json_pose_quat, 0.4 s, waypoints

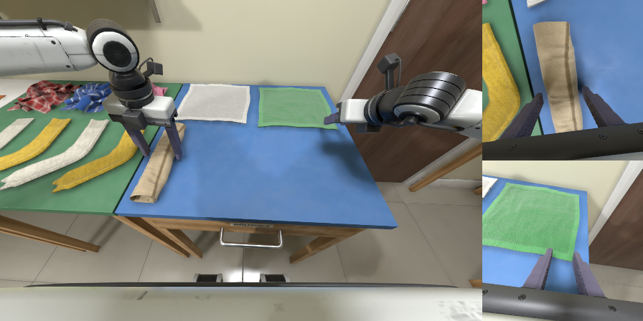R 563 -296 852, 70 -3 -71, -4 -100 0, 41. L 453 224 826, 0 7 -100, -6 -100 -7, 80. Base. Head 0 52. Camera 146 0 1178, 62 0 -78, 0 -100 0
{"right": {"position": [0.563, -0.296, 0.852], "rotation": [0.007, 0.925, -0.020, 0.380], "gripper": 0.041}, "left": {"position": [0.453, 0.224, 0.826], "rotation": [0.036, -0.999, 0.032, 0.001], "gripper": 0.080}, "base": [0.000, 0.000, 0.000], "head": [0.001, 0.901]}

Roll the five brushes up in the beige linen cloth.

{"left": {"position": [0.453, 0.222, 0.861], "rotation": [0.031, -0.999, 0.031, 0.000]}, "head": [0.004, 0.901]}
